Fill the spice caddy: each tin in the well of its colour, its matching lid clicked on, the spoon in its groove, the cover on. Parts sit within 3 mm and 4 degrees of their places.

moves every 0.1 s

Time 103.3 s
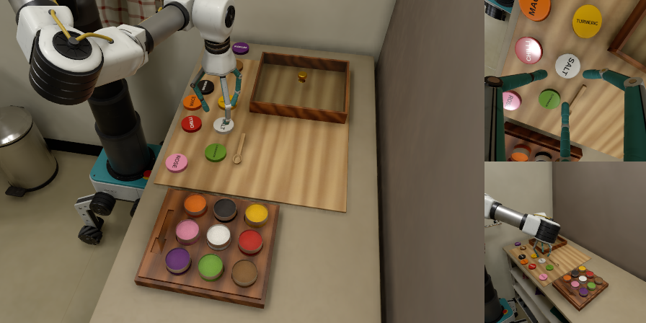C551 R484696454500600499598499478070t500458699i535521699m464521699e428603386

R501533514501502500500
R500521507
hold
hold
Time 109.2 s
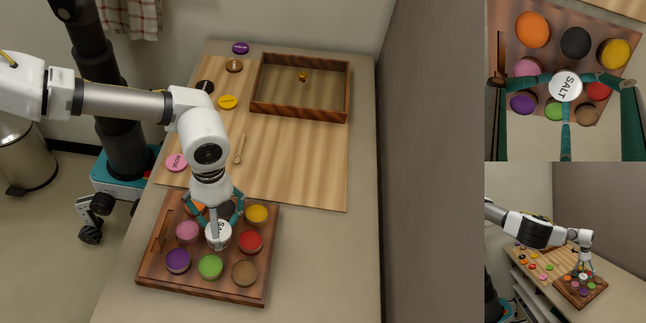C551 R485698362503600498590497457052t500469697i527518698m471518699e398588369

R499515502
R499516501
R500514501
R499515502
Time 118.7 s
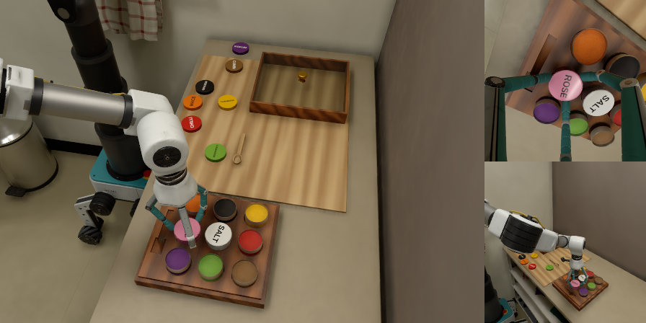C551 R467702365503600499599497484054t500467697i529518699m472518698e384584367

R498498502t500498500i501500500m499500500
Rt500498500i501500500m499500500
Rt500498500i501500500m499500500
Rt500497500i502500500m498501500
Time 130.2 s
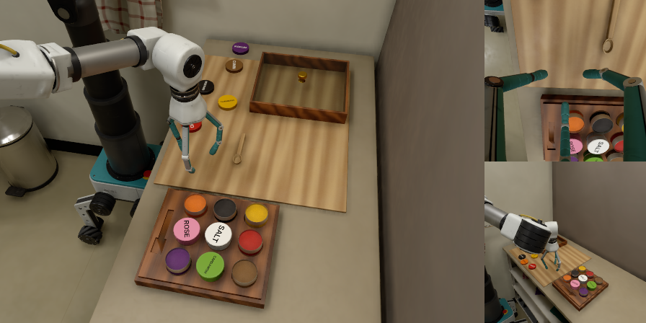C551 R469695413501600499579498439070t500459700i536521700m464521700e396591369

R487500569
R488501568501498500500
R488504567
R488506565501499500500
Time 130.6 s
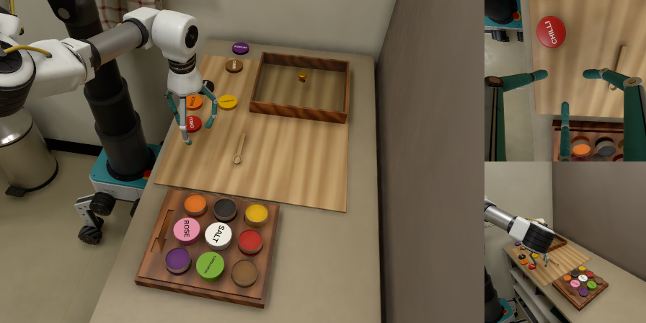C551 R464696439501600499580499441070t500459700i536521700m464521700e406599374

R489511559
R491516550500499501500e525526520
R493521535e517520516
R495523521
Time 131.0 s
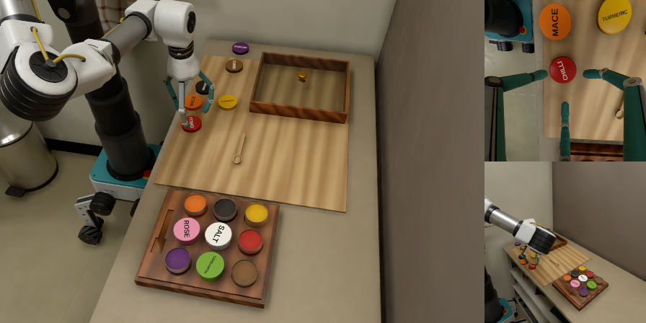C551 R461701457500600499581500442070t500459700i536521700m464521700e416608381

R497517510
R498509504
hold
hold
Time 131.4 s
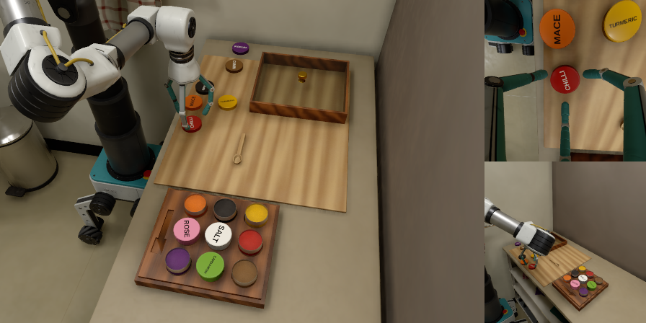C551 R460706459500600499581500442070t500459700i536521700m464521700e417611383

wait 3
R500499501
R500500500
hold
hold
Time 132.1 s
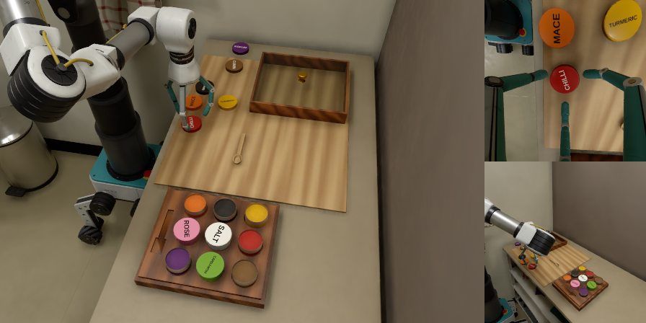C551 R460706459500600500581500442070t500459700i536521700m464521700e416611383

hold
R499506502
R499512502
R498517502
R499516501
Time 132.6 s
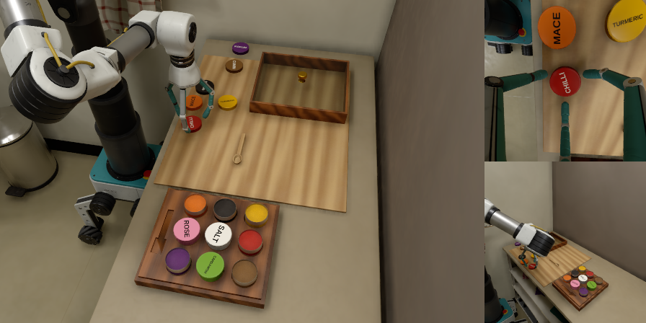C551 R460709459500600500581500442070t500459700i536521700m464521700e416613384

R499510501
hold
hold
Rt500503500i498498500m503499500
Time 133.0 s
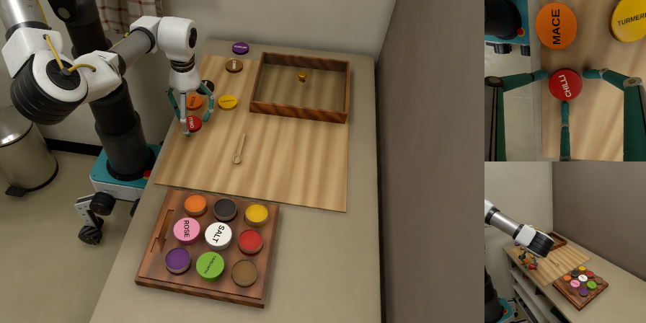C551 R460712459500600500581500442070t500459700i536521700m464521700e416614384

R500500501t500509500i493496500m508496500
Rt500505499i494496499m506497499
Rt500520495i474485493m526485493
Rt500538487i453473480m546473480
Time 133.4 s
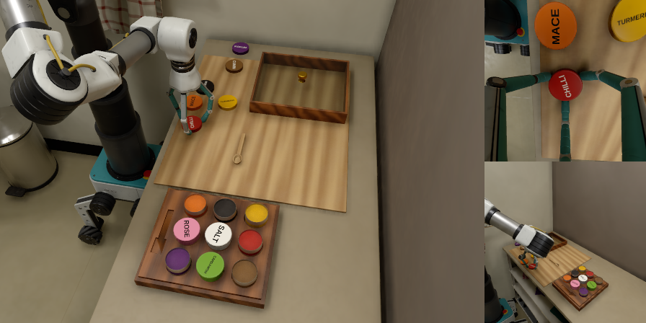C551 R460712459500600500581500442054t500467698i529517699m471517699e416614384

Rt500550480i440466468m560465467
hold
Rt500547482m559463467
Ri441465468
hold
R499497501
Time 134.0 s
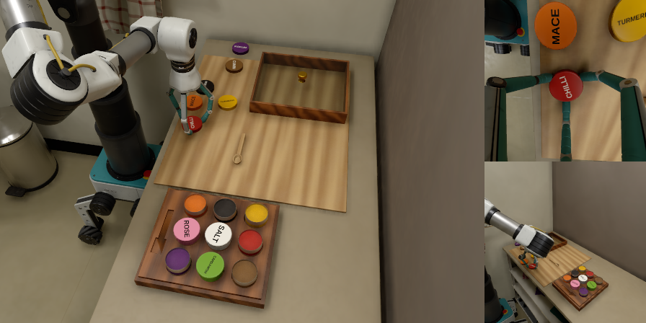C551 R460712459500600500581500442052t500469697i528517698m472519699e416614385

R499489501
R500477499
R503465492500502499500t500546483m558461467
R507458482500504500500e492472483
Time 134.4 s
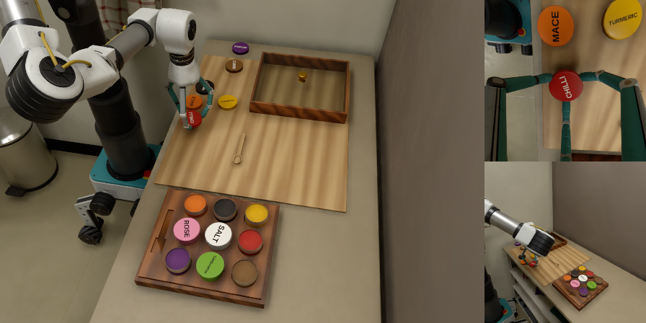C551 R461705458501600500581499441052t500469697i528517698m471518699e415612383

R513459468500507500500e487466479
R518464455499509500500
R521475446499510500500
R524483441499510500500
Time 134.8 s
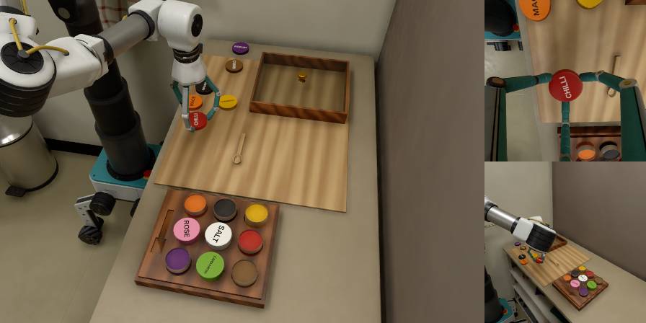C551 R467694442501600499574499433052t500469697i527517698m471517699e410601376

R525490439500511500500
R526494439500511500500
R525497438499512499500
R525498438499512499500i443465468m560463466e488486493
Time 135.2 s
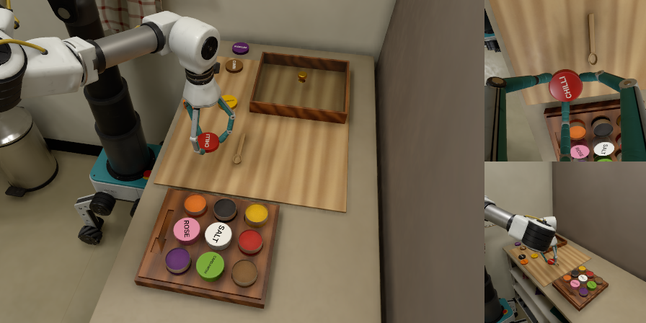C551 R477692421501600499564499423052t500469697i527517698m471518699e404594372

R525499438499513499500e492488495
R526498438499513499500e497490497
R525498439499512499500
R525498439499512499500
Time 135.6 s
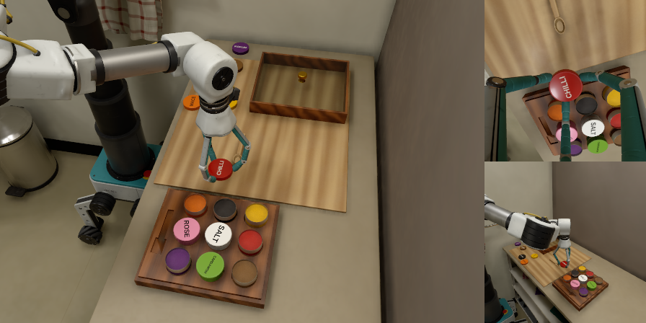C551 R486692399501600499552499415052t500469697i528517698m471518699e402591371

R525498439499511499500
R525498439499511500500
R525499440499510500500
R524500441498510499500
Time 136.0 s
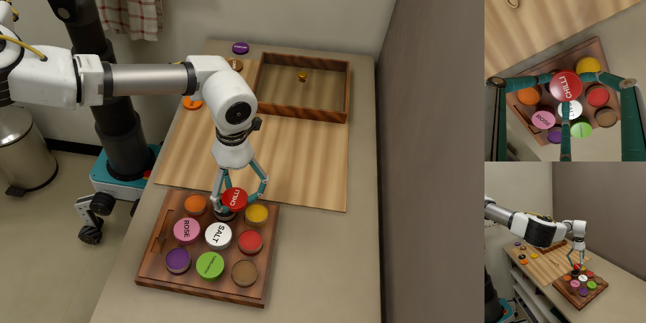C551 R495692377501600498541498409052t500469697i528517698m471518699e406591372

R521501446498509499500
R519502453499507499500e522503508
R514506464499505500500t500546483i442465468m559461466
R511509474499504500500
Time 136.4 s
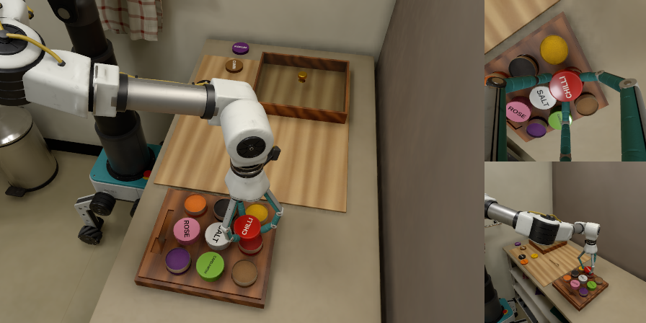C551 R501694361501600498533498406052t500469697i528517698m471518699e412592374

R506507486
R502503494499501499500
hold
hold
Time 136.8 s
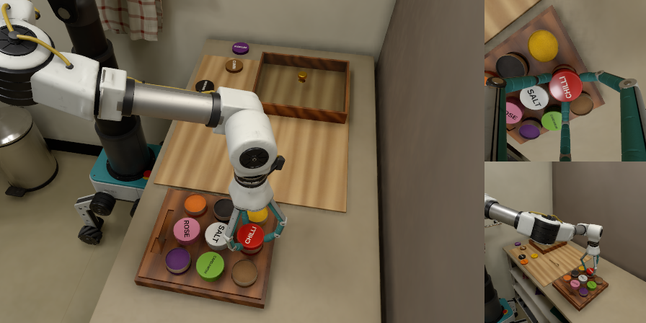C551 R503696358501600497532497405052t500469697i527517698m471517699e415593375

hold
R499502503
R499506504499500501500
R499511504
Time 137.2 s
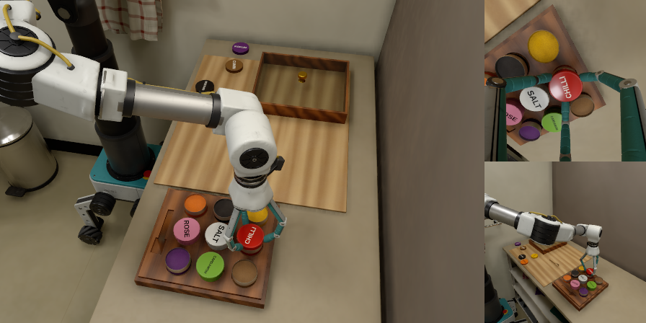C551 R503697359501600497532497405052t500469697i527517698m471517699e415594376

R499515503
R499516502
R499516501
R499514501
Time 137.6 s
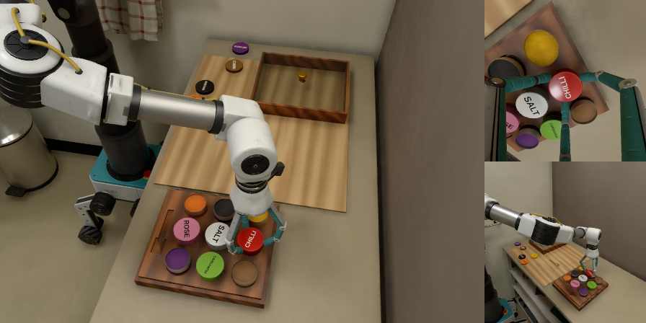C551 R503702359501600496532496405052t500468697i527517698m470517699e417596377

R498515502
R499515501t499546483i444465468m559463466
R499513501t500547482i443465469m560465468
R498506501
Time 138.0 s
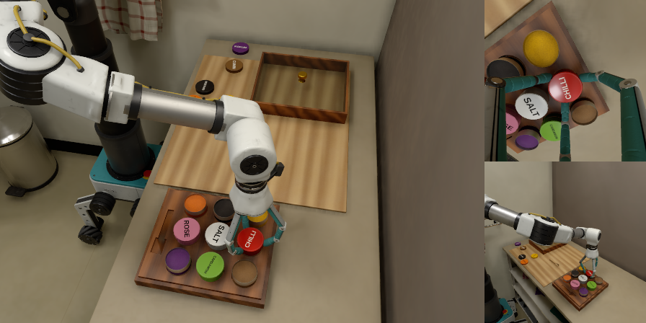C551 R503702359501600496532496405052t500469697i527517698m470517698e418597378

R498500501t500536488i455473480m548473479
R498498501t500512497i484490496m517490496
R498497501t500499500i500499500m499499500
Rt500499500i501500500m499500500
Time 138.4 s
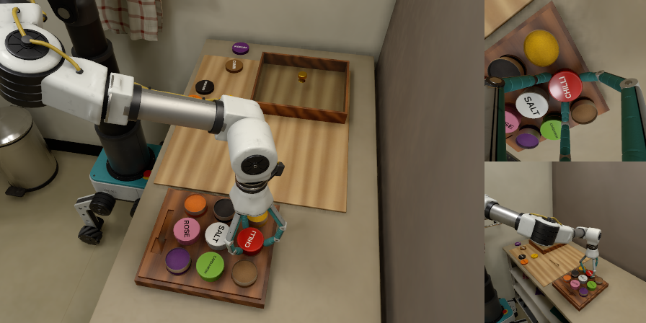C551 R503702359500600496532496405056t500466697i529518698m469518699e417597377

Rt500499500i501501500m499501500
Rt500499500m499501500
Rt500498500i501501500m498501500
Rt500498500i501501500m498501500
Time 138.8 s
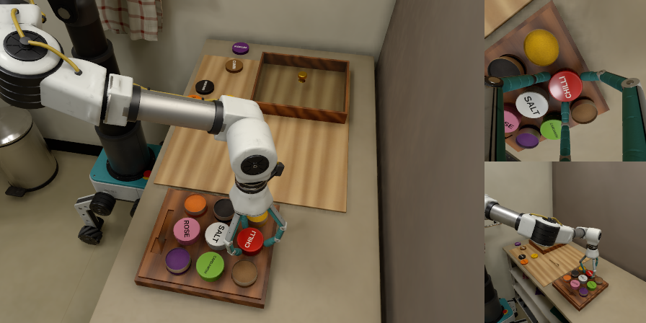C551 R503702359500600496532496405061t500464697i530519698m467519699e416596377

Ri501501500
Rt500501500
Rt500499501i503501500
R499497502t500498502i503501501
Rt500497502i503500501m499501501
Rt500498501i502500501
hold
Rt500499500
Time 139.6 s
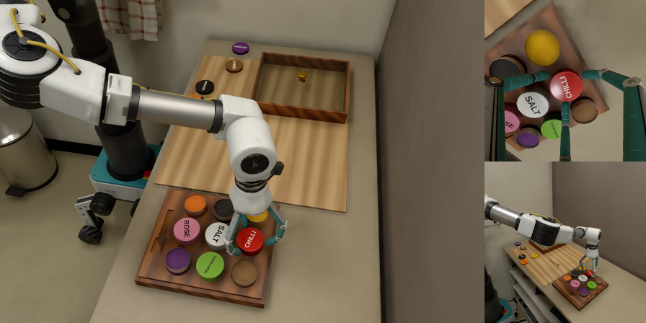C551 R503701359500600496532496405067t500460699i535520700m465520700e416596377

hold
R499492504t500498500i501500500m499501500
R498481507500498500500
R494476521500496500500
R489482540500492500500e487490492
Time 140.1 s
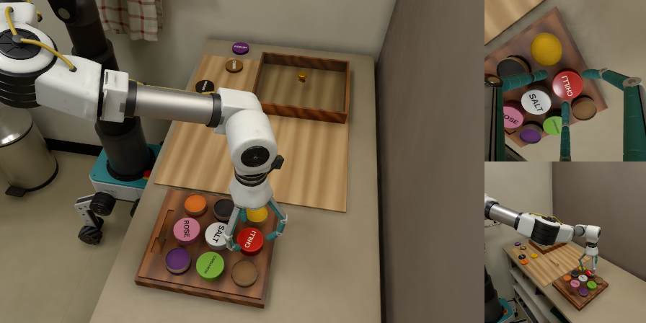C551 R502697361501600496533496406069t500459699i535520700m465521700e414594376

R484491558501489500500e487494493
R483496566501486500500e489498495
R483498570501485501500e491500497
R482499570500483501500e496502499
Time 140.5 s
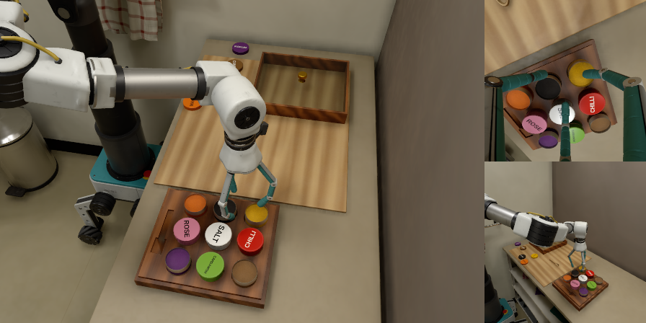C551 R498695379501600497545497411069t500459699i535520700m464521700e409593373

R482499570501482500500
R482499570501481500500
R482499570501481500500
R482499570501480501500
